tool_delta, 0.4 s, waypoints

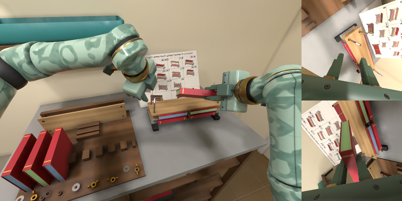R 204 254 376, -32 57 76, -9 78 -62, 22. L -10 253 378, 20 85 48, 42 -52 74, 38. Base. Head 18 37. Camera 511, 0 60 80, 100 0 0

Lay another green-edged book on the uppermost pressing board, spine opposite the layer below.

R574505574531482478480 L626407511529485543500 B500500500 E501500
